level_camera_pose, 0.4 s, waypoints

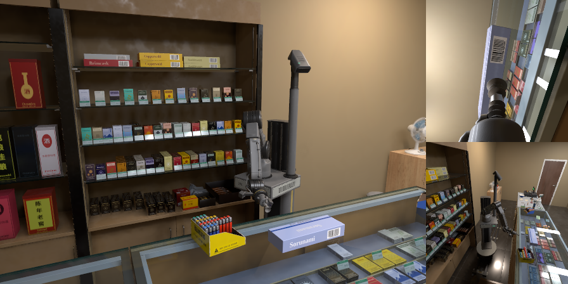R 222 507 1083, 12 15 -98, -44 89 9, 40. Base. Camera 1555, 0 19 98, 100 1 0
R556627521512515402456589509040 B500500500

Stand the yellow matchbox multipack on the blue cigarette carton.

R527632543468512406463590525040
